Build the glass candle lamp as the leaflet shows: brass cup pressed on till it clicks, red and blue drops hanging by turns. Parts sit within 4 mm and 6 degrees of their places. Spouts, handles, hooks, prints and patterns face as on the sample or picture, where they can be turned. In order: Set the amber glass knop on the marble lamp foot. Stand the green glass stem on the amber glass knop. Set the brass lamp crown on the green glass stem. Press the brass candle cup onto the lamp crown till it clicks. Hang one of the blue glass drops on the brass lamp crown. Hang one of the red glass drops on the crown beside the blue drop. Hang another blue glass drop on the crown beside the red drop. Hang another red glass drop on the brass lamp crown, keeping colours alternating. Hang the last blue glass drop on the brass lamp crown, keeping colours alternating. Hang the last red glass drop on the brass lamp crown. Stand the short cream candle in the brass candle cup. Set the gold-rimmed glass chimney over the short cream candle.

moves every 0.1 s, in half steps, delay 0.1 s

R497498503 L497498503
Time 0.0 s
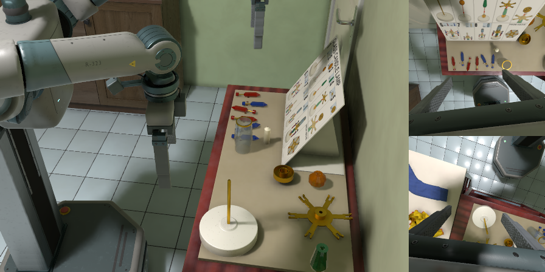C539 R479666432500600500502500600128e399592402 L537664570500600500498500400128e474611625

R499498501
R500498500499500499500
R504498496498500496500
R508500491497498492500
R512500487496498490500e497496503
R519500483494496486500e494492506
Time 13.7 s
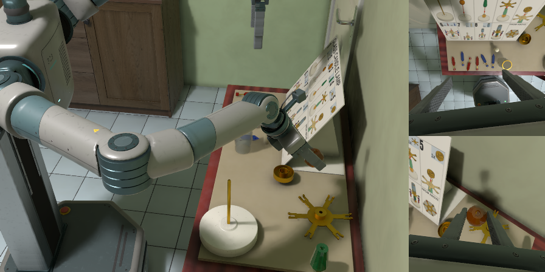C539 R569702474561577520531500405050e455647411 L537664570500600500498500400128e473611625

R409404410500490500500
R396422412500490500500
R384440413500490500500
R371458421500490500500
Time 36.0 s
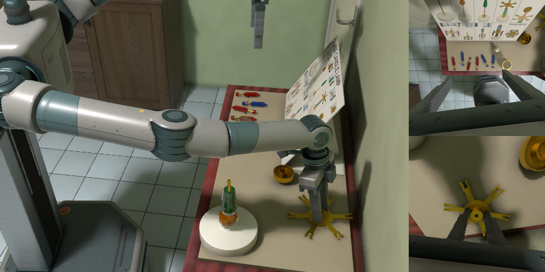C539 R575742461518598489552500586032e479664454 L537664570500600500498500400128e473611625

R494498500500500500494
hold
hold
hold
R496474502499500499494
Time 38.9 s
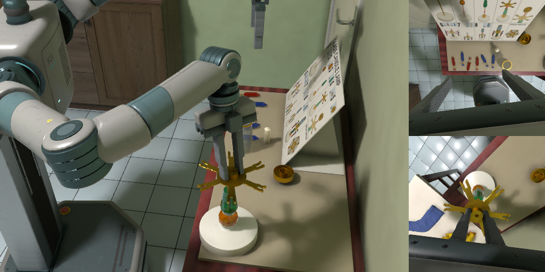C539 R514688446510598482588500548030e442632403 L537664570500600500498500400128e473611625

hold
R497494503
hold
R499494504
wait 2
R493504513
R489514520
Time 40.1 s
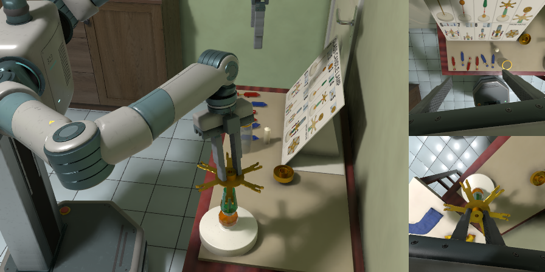C539 R513692448510598482588500548030e443634403 L537664570500600500498500400128e473611625

R497510503
hold
hold
hold
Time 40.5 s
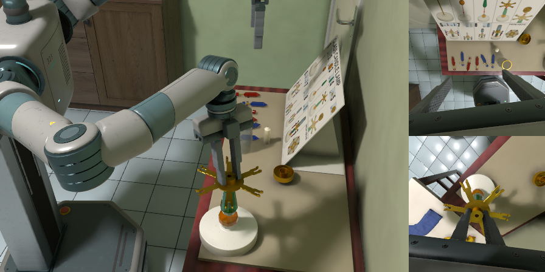C539 R513695448510598482588500548030e443634403 L537664570500600500498500400128e473611626

hold
R497510503
R497526503
R497532503
R499528504
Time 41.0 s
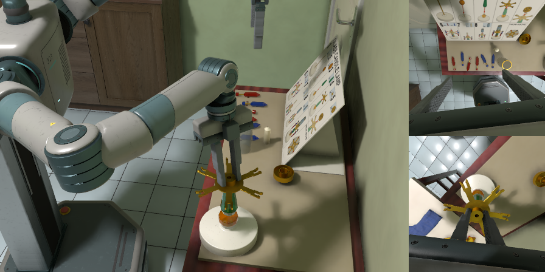C539 R513698448510598482588500548030e443636403 L537664570500600500498500400128e473611626

R499518504
R497510503
R497504503
hold
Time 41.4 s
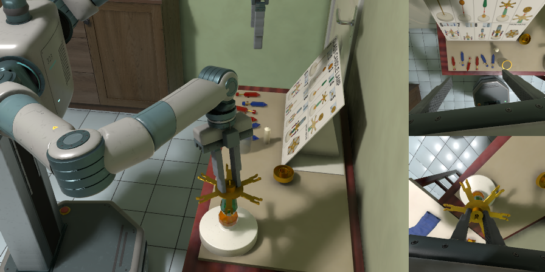C539 R513701448510598482588500548030e443637403 L537664570500600500498500400128e473611626

hold
R497494503
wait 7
R497496503500500500516
hold
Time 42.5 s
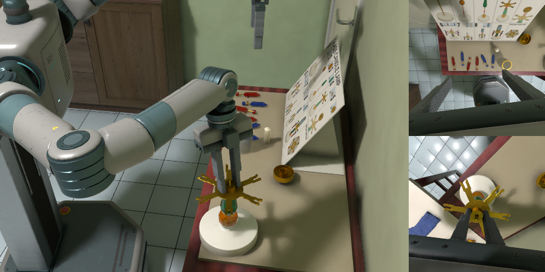C539 R513701448510598482588500548030e443637403 L537664570500600500498500400128e473611626

hold
hold
hold
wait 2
R497496503500500500532
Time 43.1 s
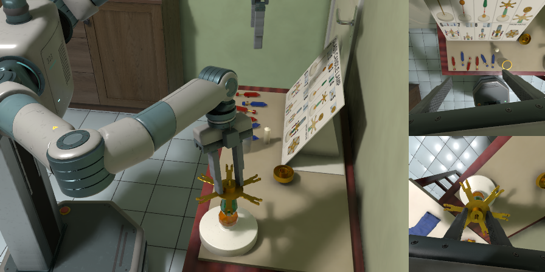C539 R513701448510598482588500548046e443637403 L537664570500600500498500400128e473611625

R493480510
R490462519
R491444530501508499500
R495436540504516496500
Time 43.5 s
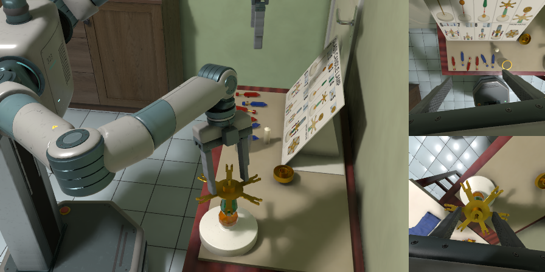C539 R512698450509598482588500548078e444635403 L537664570500600500498500400128e473611625

R517440558510530493500
R541452573515542493500
R571468590520554491500
R591484601522560491500e574488582
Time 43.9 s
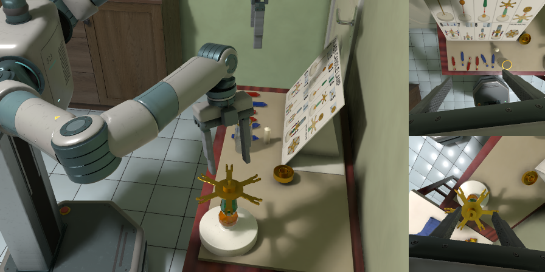C539 R515689459510599486595495531078e450631410 L537664570500600500498500400128e473611625

R601504605524564490500
R604520605524564490500
R600544598524564492500
R592568591523562494500
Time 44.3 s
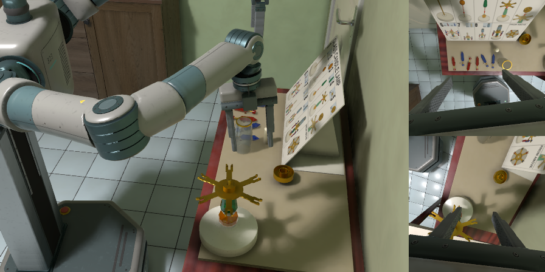C539 R532690476511599495599489495078e462632424 L537664570500600500498500400128e473611625

R582592582524562495500
R572608572523560497500
R562618562523558497500
R555622555521556498500
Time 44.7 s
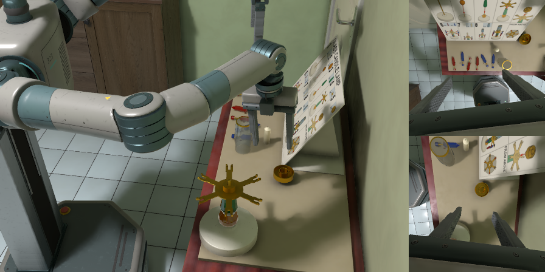C539 R546705489512599504591491459078e471642435 L537664570500600500498500400128e473611626

R543616544521550498500
R533604535520544500500
R522582524514536500500
R513560515511528500500
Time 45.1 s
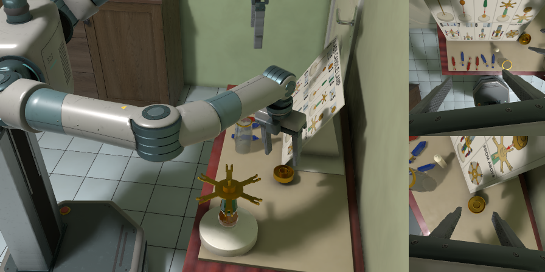C539 R553724496514598512576497435078e474653439 L537664570500600500498500400128e473611626

R506536508e506522511
hold
hold
hold
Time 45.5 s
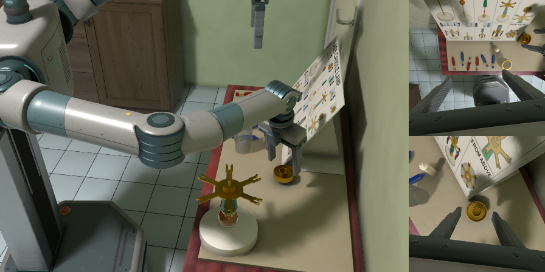C539 R555730498515598514569500428078e474655440 L537664570500600500498500400128e473611626

R497498500500500500500
hold
R499512501
R500538503
R502558504
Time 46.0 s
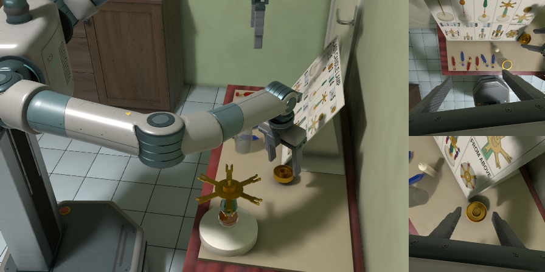C539 R555732498515598514569500428078e474656440 L537664570500600500498500400128e473611626

R502560504
R500546506
hold
R499508501
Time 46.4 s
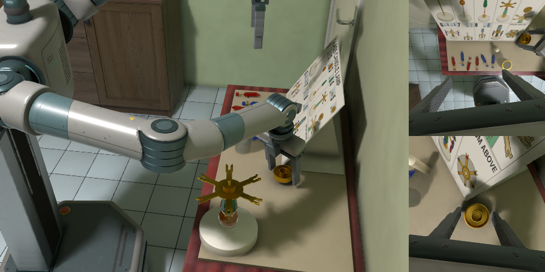C539 R555741498515598514569500428078e475661442 L537664570500600500498500400128e473611626

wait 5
R499498499
hold
hold
R497498500
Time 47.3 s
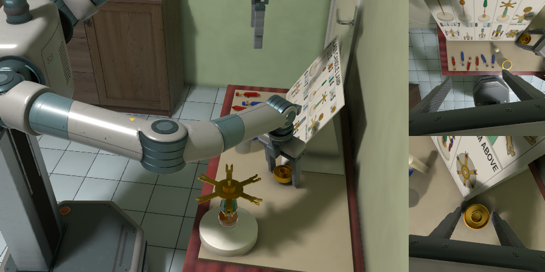C539 R556741498515598514569500428078e475662442 L537664570500600500498500400128e473611626

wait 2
R497498500500500500460
R497498500500500500460
R497498500500500500460
R497498500500500500490
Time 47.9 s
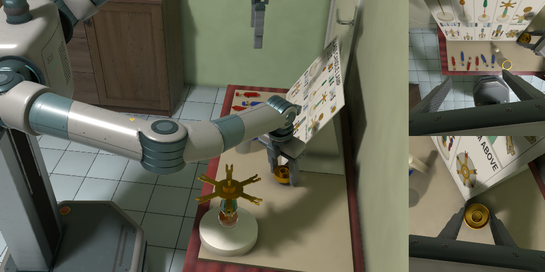C539 R556741498515598514569500428059e475662442 L537664570500600500498500400128e473611626

R497498500500500500490
R497498500500500500490
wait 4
R497474500
R496448499
R491412492
R481386482
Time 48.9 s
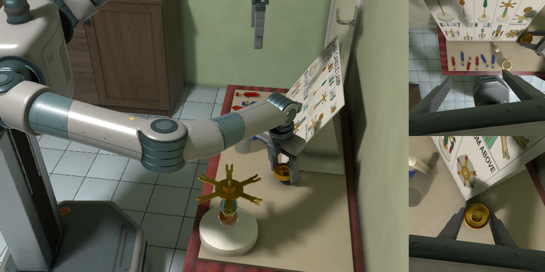C539 R555735498515598514569500428059e475658440 L538664570500600500498500400128e473611626

R468368470
R457362456
R447362446
R441366438e455432437
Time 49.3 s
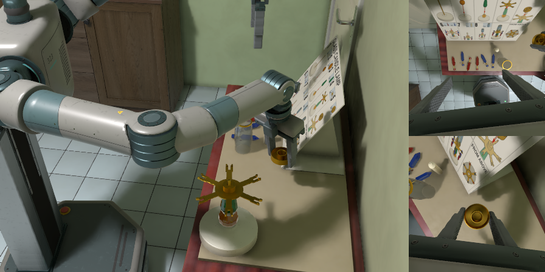C539 R550714491515598514569500428059e470647432 L537664570500600500498500400128e473611626

R434372431e449436435
R429378424e445444433
R420392415e435454426
R413406408
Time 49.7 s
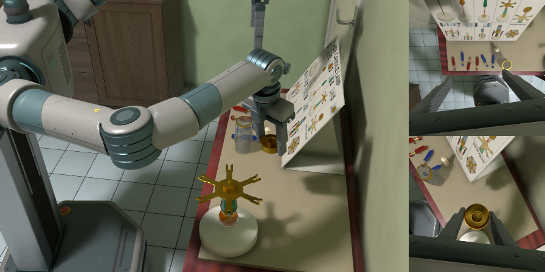C539 R539694479515598514569500428059e460637419 L537664570500600500498500400128e473611626

R405428400
R400448393
R396470389
R394484388
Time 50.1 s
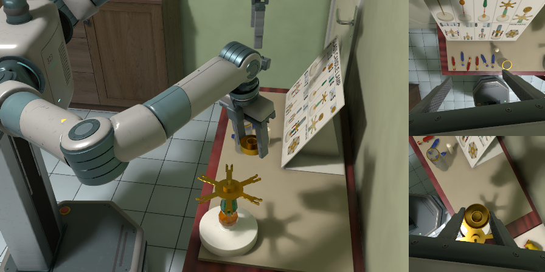C539 R523685462516598514569500428059e444635404 L537664570500600500498500400128e473611626

R402492395
R412498407
R429502426
R448506447e446512467
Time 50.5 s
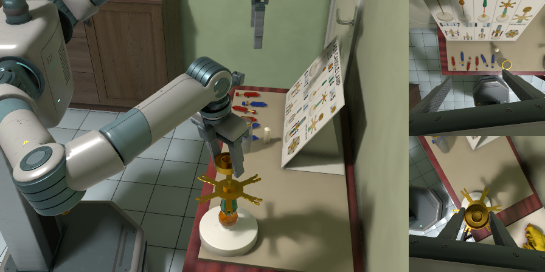C539 R509685446515598515569500428059e428639392 L537664570500600500498500400128e473611626

R474510472
R493512493
R503508503
hold
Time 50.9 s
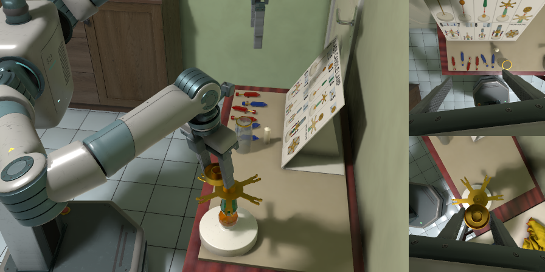C539 R506687442515598514569500428059e425640390 L537664570500600500498500400128e473611626

hold
R497496503
hold
hold
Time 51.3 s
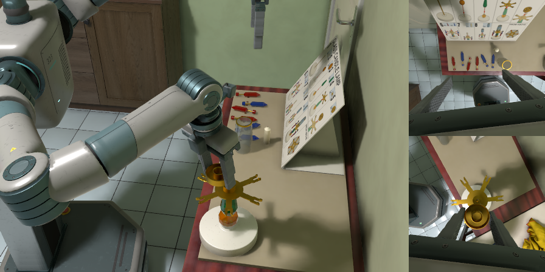C539 R507688442515598514569500428059e425640390 L537664570500600500498500400128e473611625

hold
hold
R499496504
hold
hold
R497494503
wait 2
R513498518
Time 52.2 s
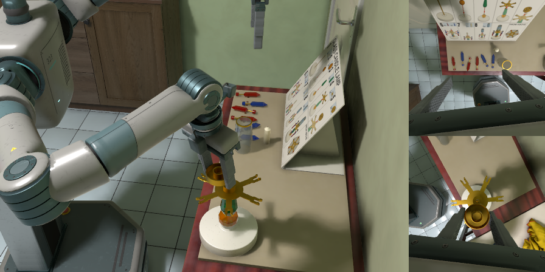C539 R507687443515598514569500428059e425640390 L537664570500600500498500400128e473611625

R528502532
R535508539
R530514535
R517518522
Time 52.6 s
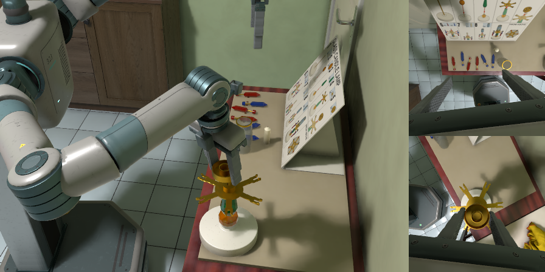C539 R512689448514598514569500428059e431639393 L537664570500600500498500400128e473611625

R507520513
R500520506
R497518503
hold
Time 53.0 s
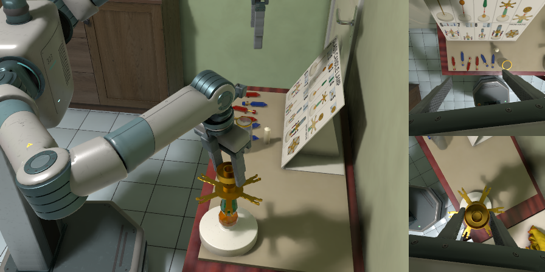C539 R513693449515598514569500428059e432641394 L537664570500600500498500400128e473611625

hold
hold
R499504501
R499510501
R499516501
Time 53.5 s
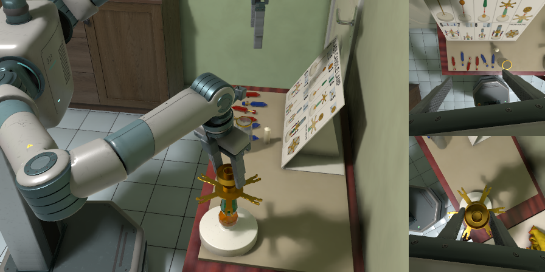C539 R513694449515598514569500428059e432642394 L537664570500600500498500400128e473611625

R497518503
R497520503
R497524503
R497526503
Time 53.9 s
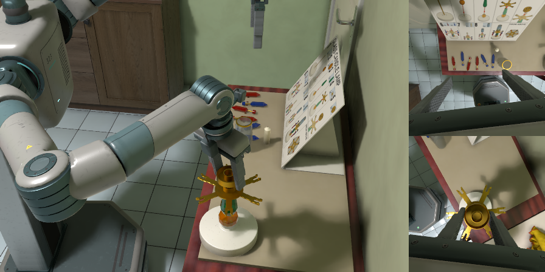C539 R513696449516598514569500428059e432642393 L537664570500600500498500400128e473611625

R497526503
hold
hold
hold
